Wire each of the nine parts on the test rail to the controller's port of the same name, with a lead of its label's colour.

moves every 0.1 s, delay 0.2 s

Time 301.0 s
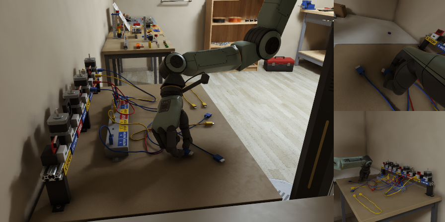C525 R512602406530593479452496412003t523540628i524571631m508553577r487551568e583542482

R498475547494489523500
R492477546495489525500
R485480539496489527500
R477483531498490528500
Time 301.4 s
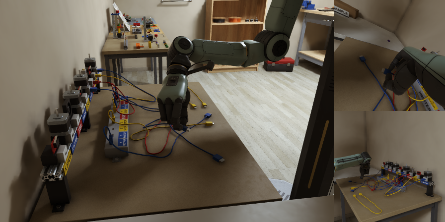C525 R510591424504597474468477408004t523540628i524571631m508553576r487551568e594546490

R470486524500492529500
R466488515502493529500
R463491506504494528500
R459494495507496528500
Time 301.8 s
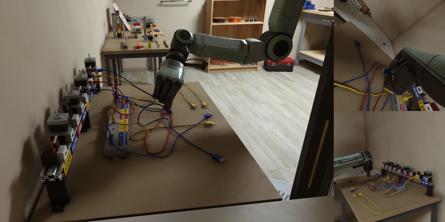C525 R498583436467589470494466406004t523540628i524571631m508553576r487551568e599547494

R457497484509497529500
R459500477509499529500
R463502474507500529500
R470506475505501526500
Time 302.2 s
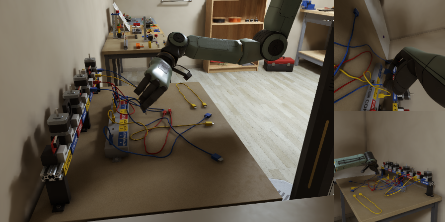C525 R478580432434570475513478403004t523540628i524571631m508553576r487551568e593546493

R475509477503502522500
R479513482502501516500
R482515488502501510500
R488513494501501506500
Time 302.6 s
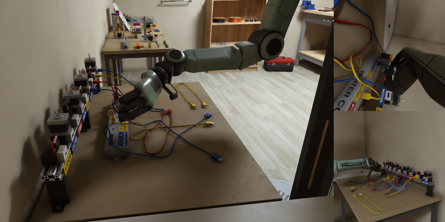C525 R464582422412544480517490402004t523540628i524571631m508553576r487551568e589545489

R494508497
R498504499t503523488i505477486m500501499r500501499
R499501499
hold
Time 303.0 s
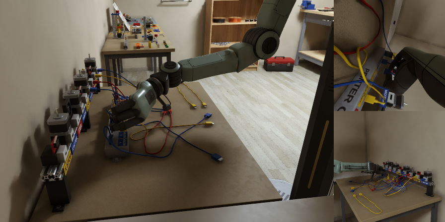C525 R459587420409537482517492402004t523540628i524571631m508553576r487551568e583543486

hold
hold
R501503500501500501500
R502506500
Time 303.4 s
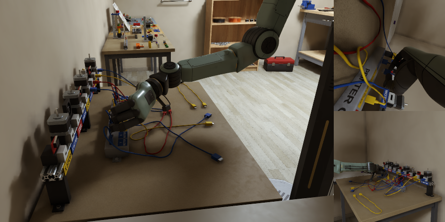C525 R459587419409538482517492402004t523539629i524571631m508554575r487552567e583543486

R501507500501500500500
R500505500
R500503500
R500502500
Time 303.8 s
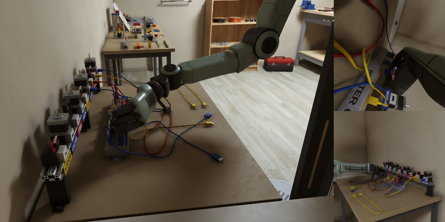C525 R459589419409537482517494402004t523539629i524571631m508554575r487552567e583543486

R500502500
R499502500
R499502499
hold
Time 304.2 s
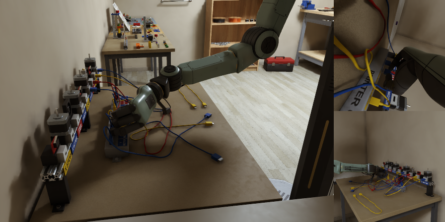C525 R459590419409537482517494402004t523539629i524571631m508554575r487552567e582543486

R500502499
R500503500
R500505500
hold
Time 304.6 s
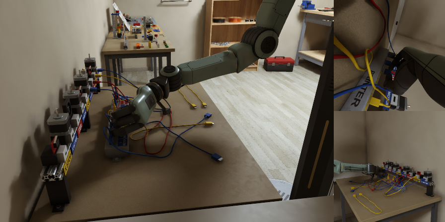C525 R459590419409537482517494402004t522539629i524571631m508554575r487552567e582542485

R500505499
hold
hold
R500506499
R500508500
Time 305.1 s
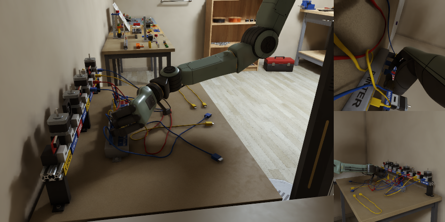C525 R459590419409537482517493402004t522539629i524571631m508554575r487552567e582542485

R500509500
R500510500
R499511500
R499512501
